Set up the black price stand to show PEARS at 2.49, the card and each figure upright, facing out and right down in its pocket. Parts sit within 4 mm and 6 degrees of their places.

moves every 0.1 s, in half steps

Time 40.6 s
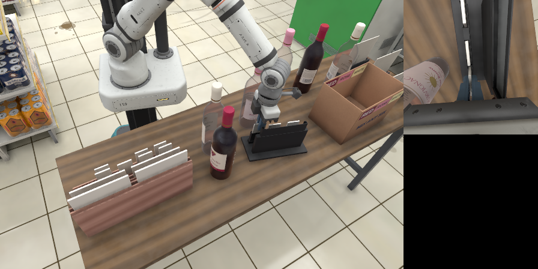C550 R555683413499600500519500402004e490569449

R500510500
R500510500
R500512500
R500512500
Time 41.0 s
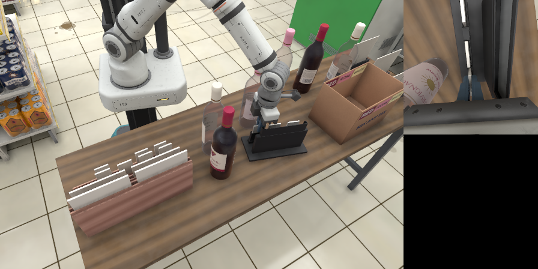C550 R555685413500600500519500402004e491570449

R500512500
hold
hold
R500500500
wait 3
R500500500500500500516
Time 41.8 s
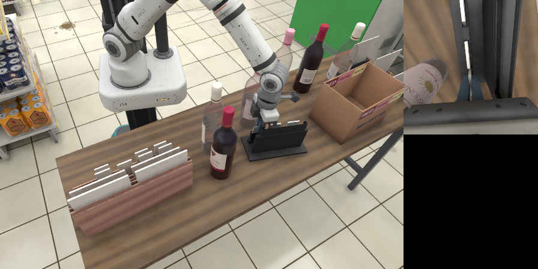C550 R555686413500600500519500402004e491570448

hold
hold
hold
hold
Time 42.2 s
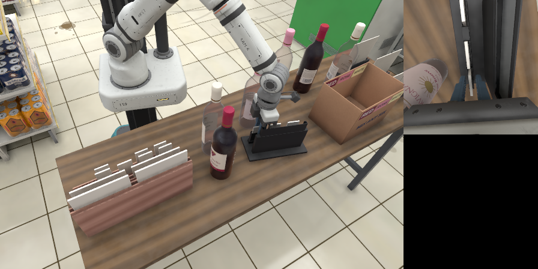C550 R555686413500600500519500402020e492570448

hold
R500494500
R500476500
R501450498498500499500
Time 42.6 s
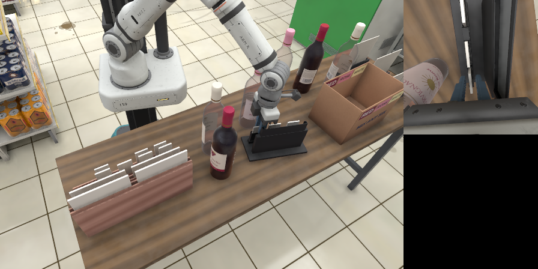C550 R555683413500600500519500402020e491570449

R503422490496500494500
R506402481494500487500
R511396466490498480500
R515398452485498476500
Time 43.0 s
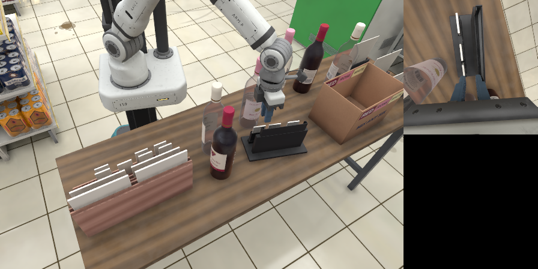C550 R556666409508600495519494402020e482562452

R515404440479496472500
R511406432478496472500
R507410425478496472500
R503416419475496473500
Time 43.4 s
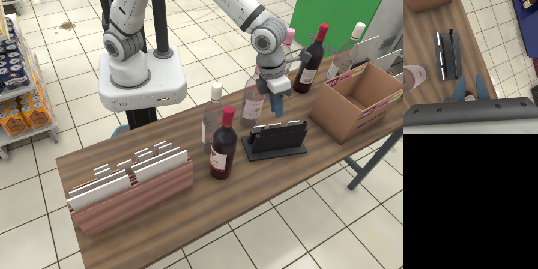C550 R559644393530593479519473406020e471556454

R491422415472496474500
R477426413469496478500
R458436415467498479500
R441448420466498483500
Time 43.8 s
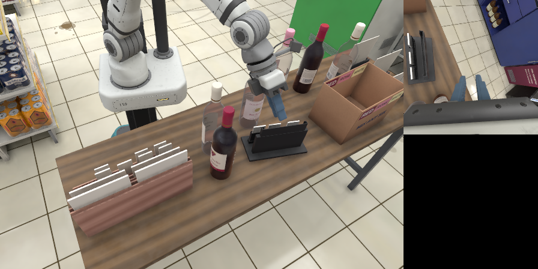C550 R552630376545580460514450415020e462552455

R423460431468498490500
R409472442472500495500
R398486451478500503500
R393496460482500511500
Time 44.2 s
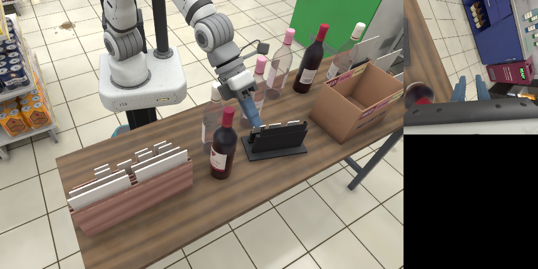C550 R533625364547571447515435426020e451548459

R391504467487502515500
R389510473489502515500
R386514476492500518500
R386514476495500522500
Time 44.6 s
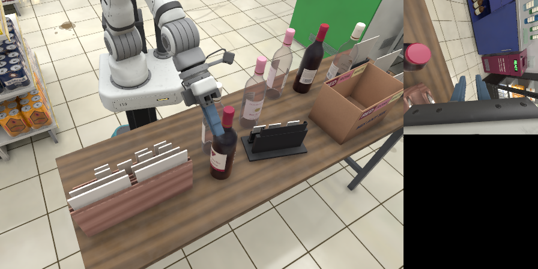C550 R510627358538571441522431431020e443546463

R385514478503502524500
R387518480510502528500
R386520482518500529500
R388522483522500528500
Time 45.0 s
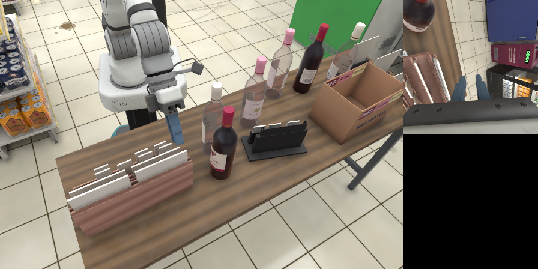C550 R486631354524582448535443426020e439546463

R390522484527500528500
R389526486529498526500
R389530486532498525500
R389534487533498521500
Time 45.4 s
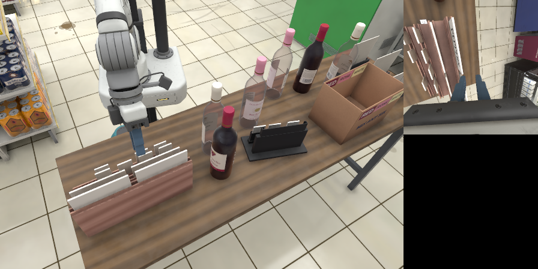C550 R463636351509594466544466417020e438547456

R392538489534498517500
R396546490536498513500
R402556490535498509500
R415564490532498506500
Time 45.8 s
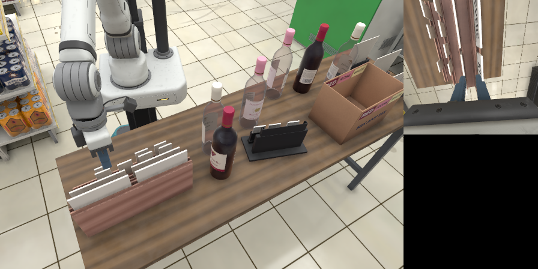C550 R442647349501600491548491412020e435552441

R435570492522498503500
R459572497514498502500
R481560500506500502500
R494546500
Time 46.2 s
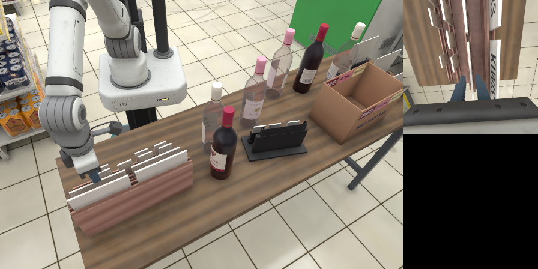C550 R435660348500600500548500412020e433558430

R500524500
hold
hold
R500502500
R500516500
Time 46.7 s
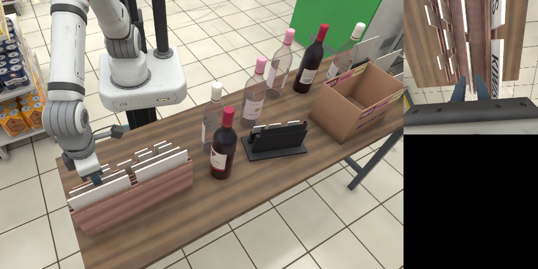C550 R435662348500600500548500412020e433558429

R500532500
R502538501
R500534500
R499520502
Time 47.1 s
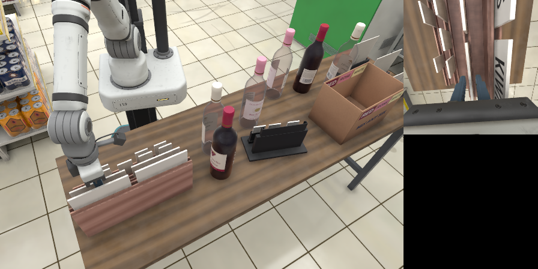C550 R435669348500600500548500412020e433560426

hold
hold
R500498500500500500480
hold
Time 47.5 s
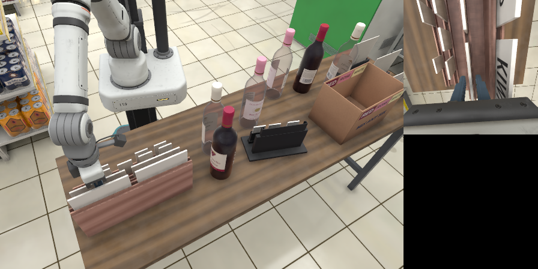C550 R435670348500600500548500412020e433560425

hold
hold
hold
hold
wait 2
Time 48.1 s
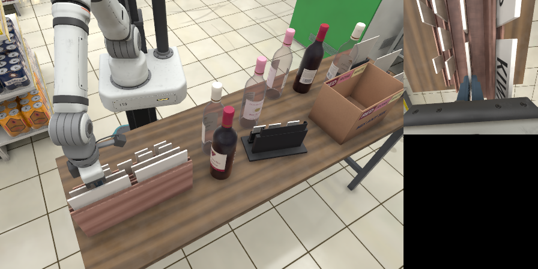C550 R435670348500600500548500412004e433560425

R500476500
R502448501
R508418501494500500500
R519400500487500500500
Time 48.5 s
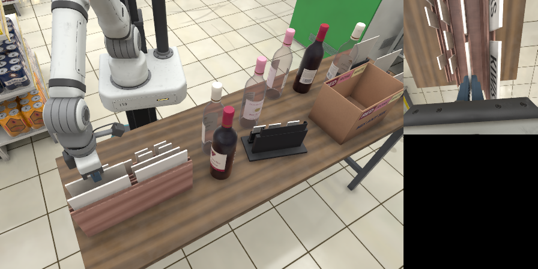C550 R436658348500600497548497412004e433557430

R535396501477502499500
R554402503470502497500
R574416505466502493500
R586428507466504489500
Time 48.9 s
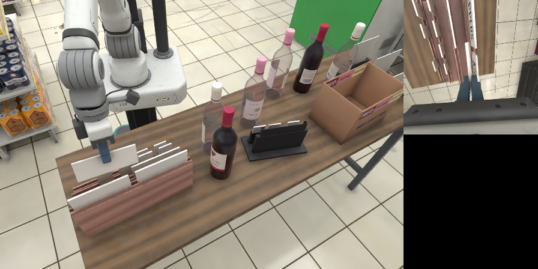C550 R448639349503597475546477414004e435550447

R596442508467504485500
R603450512466504483500
R609460514467504479500
R609468514470502476500
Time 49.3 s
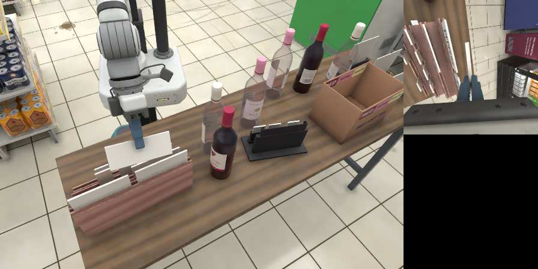C550 R470629351514587453539452422004e437546461

R610476512472500474500
R611482513474500471500
R614486518480500471500
R615488520488500471500
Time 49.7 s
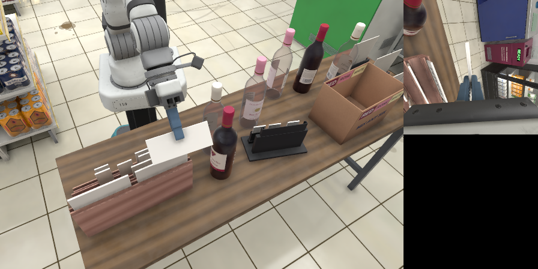C550 R493625355529574439527433431004e438545466

R617492521498500474500
R617494523505500478500
R614498526512500483500
R612500530517500487500
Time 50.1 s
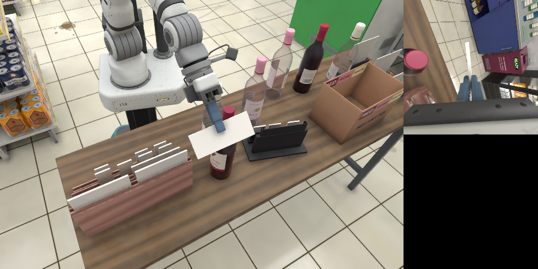C550 R517624360540572443516433428004e443546463

R610506537525500493500
R606510544531500502500
R599514551536500507500
R594518555536502512500
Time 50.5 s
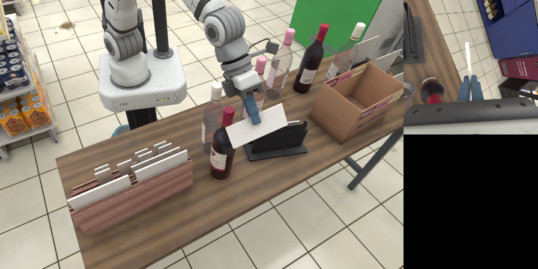C550 R539626369538584460517451414004e454549457

R589524564535502515500
R585528569534504519500
R579532576531504520500
R574536578529504522500
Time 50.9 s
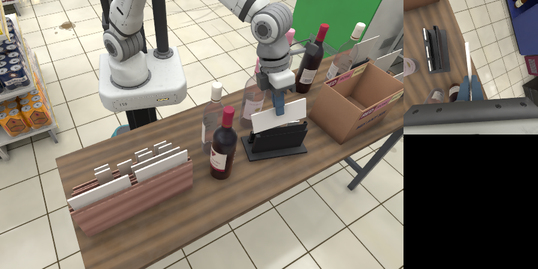C550 R556633384524595480519475405004e469556451

R567542578526504523500
R561548578525504527500
R553556571521502526500
R545562563516502522500
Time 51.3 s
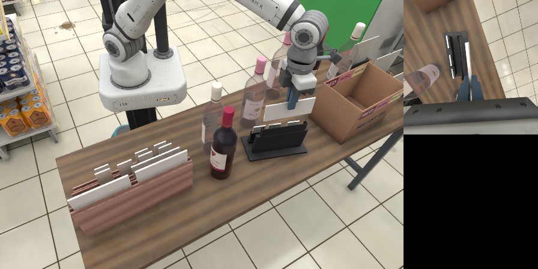C550 R567642398508600495520493402004e485566449

R532564546510502514500
R520562529506500508500
R508552515
R503542505
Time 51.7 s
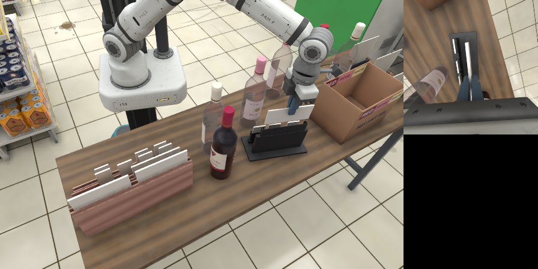C550 R572655405500600500520500402004e493572448

R499524502500500500500
hold
hold
R498498499
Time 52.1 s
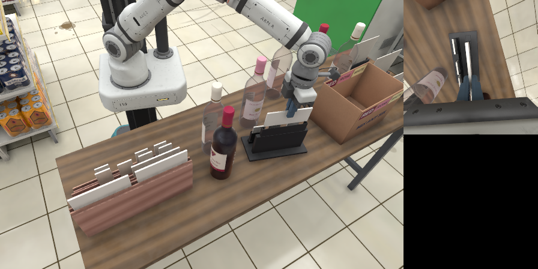C550 R572658405500600500520500402004e494573448

hold
R501502498
R503504499
R502508501
R500510500
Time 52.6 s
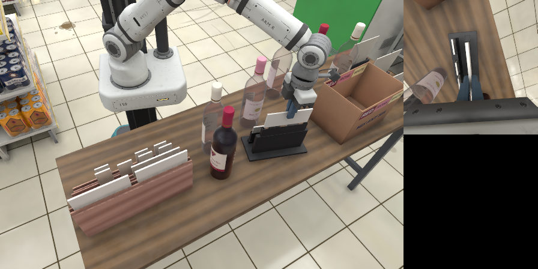C550 R572659405500600500520500402004e494573447

R500512500
R500512500
R500512500
R500512500
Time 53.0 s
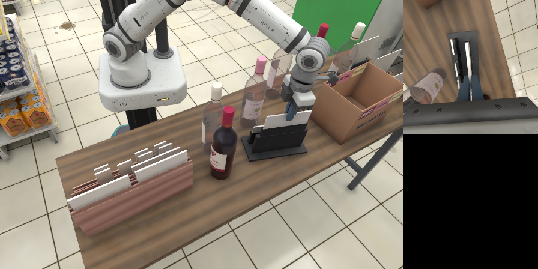C550 R572661405500600500520500402004e495574447

R500512500
R500512500
R500512500
R500510500
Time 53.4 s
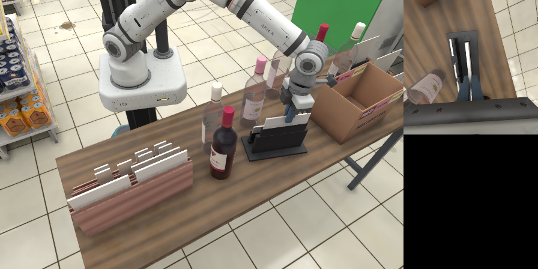C550 R572664405500600500520500402004e495575447

R500510500
R500512500
R500512500
R500510500
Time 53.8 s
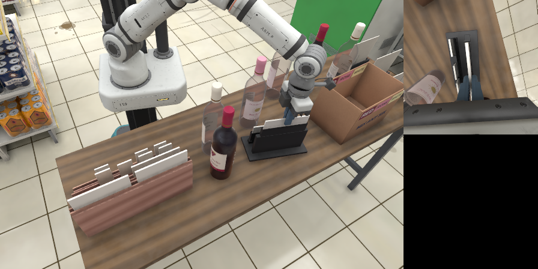C550 R572666405500600500520500402004e496575446

R500510500
R500512500
R500512500
R500510500
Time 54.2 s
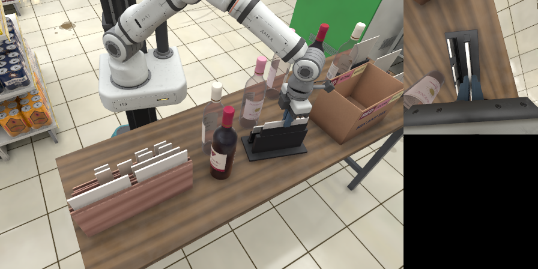C550 R572669405500600500520500402004e497576446

hold
hold
R500500500
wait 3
R500500500500500500516
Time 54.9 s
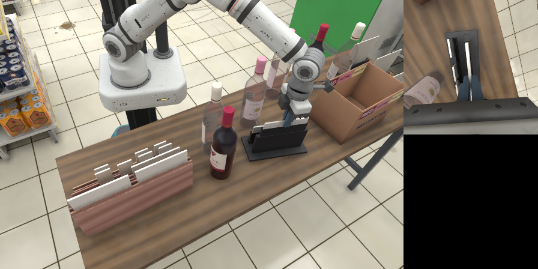C550 R572669405500600500520500402004e497576446

hold
hold
R500500500
R500496500
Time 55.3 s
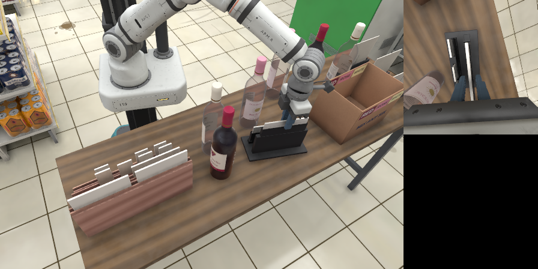C550 R572669405500600500520500402020e497576446

R500478500
R499454502498500499540
R497432501495500490540
R497422503488500477540
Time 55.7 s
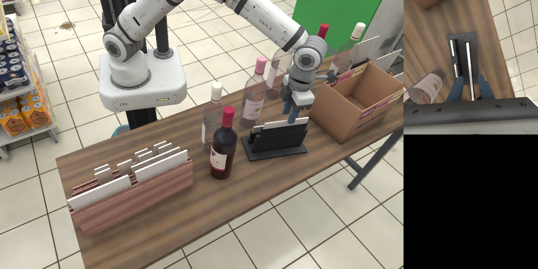C550 R572661405503600498520498402030e493572448

R495428503484500470540
R494440504481500467500
R495448503481500467500
R492448504482500465500
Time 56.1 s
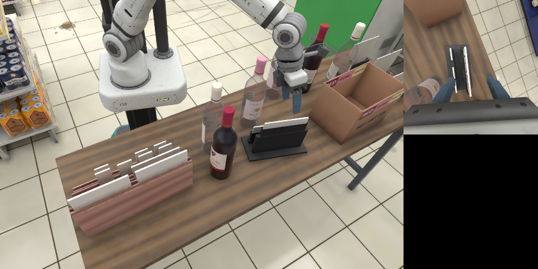C550 R571646406528595484517479404070e480560455

R492448504482500465500
R492450504483500467500
R495460503487500475500
R497472501491500482500
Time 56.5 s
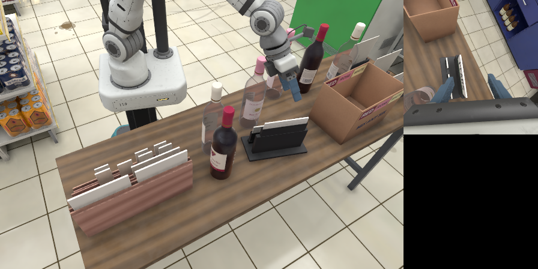C550 R569637407547584475511466407070e467552462

R500486500494500492500
hold
hold
hold
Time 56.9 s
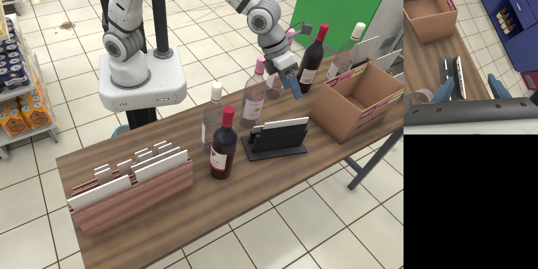C550 R569635407549583473510464407070e465551463

hold
hold
hold
hold
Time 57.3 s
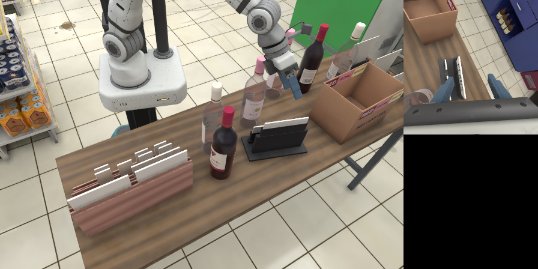C550 R569635407549583473510464407070e465551463

hold
hold
hold
hold
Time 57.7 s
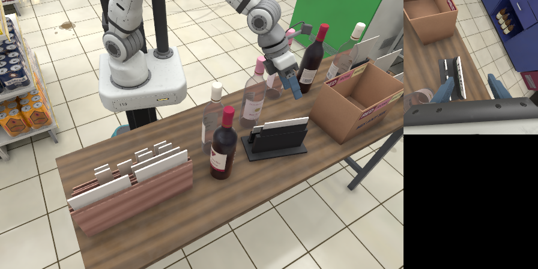C550 R569635407549583473510464407070e465551463

done
